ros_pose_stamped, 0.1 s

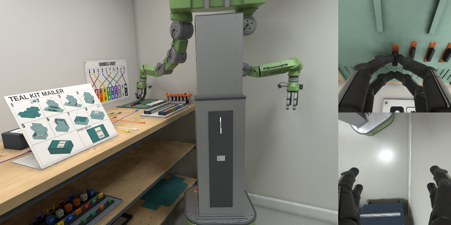R 40 -478 37, 0 0 -100, 89 -46 0, 126, tips 18 -74 147, 18 74 147, -18 74 147, -18 -74 147. L 527 574 48, 10 24 -97, -92 40 0, 1, tips 18 9 146, 18 -8 147, -18 -6 146, -18 5 146. Base. Camera -1508 200 370, 97 6 -22, 5 -100 -5
right_pose: {position: {x: 0.0400, y: -0.4784, z: 0.0370}, orientation: {x: -0.856, y: -0.518, z: 0.000, w: 0.001}}
right_gripper: {position: 0.1261}
right_thumb: {thumb_x: 0.0184, thumb_y: -0.0738, thumb_z: 0.1467}
right_index: {index_x: 0.0184, index_y: 0.0737, index_z: 0.1467}
right_middle: {middle_x: -0.0184, middle_y: 0.0737, middle_z: 0.1467}
right_ring: {ring_x: -0.0184, ring_y: -0.0737, ring_z: 0.1467}
left_pose: {position: {x: 0.5268, y: 0.5739, z: 0.0479}, orientation: {x: -0.543, y: 0.829, z: 0.071, w: 0.110}}
left_gripper: {position: 0.0009}
left_thumb: {thumb_x: 0.0184, thumb_y: 0.0090, thumb_z: 0.1464}
left_index: {index_x: 0.0184, index_y: -0.0078, index_z: 0.1467}
left_middle: {middle_x: -0.0184, middle_y: -0.0057, middle_z: 0.1455}
left_ring: {ring_x: -0.0184, ring_y: 0.0054, ring_z: 0.1458}
base: {forward: 0.0000, left: 0.0000, turn_left: 0.000}

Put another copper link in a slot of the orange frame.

right_pose: {position: {x: 0.0399, y: -0.4784, z: 0.0370}, orientation: {x: -0.856, y: -0.518, z: 0.000, w: 0.001}}
left_pose: {position: {x: 0.5271, y: 0.5749, z: 0.0518}, orientation: {x: -0.543, y: 0.829, z: 0.071, w: 0.110}}
left_gripper: {position: 0.0000}
left_thumb: {thumb_x: 0.0184, thumb_y: -0.0013, thumb_z: 0.1419}
left_index: {index_x: 0.0184, index_y: 0.0082, index_z: 0.1391}
left_middle: {middle_x: -0.0184, middle_y: 0.0063, middle_z: 0.1395}
left_ring: {ring_x: -0.0184, ring_y: -0.0076, ring_z: 0.1397}
base: {forward: -0.0001, left: 0.0000, turn_left: 0.000}
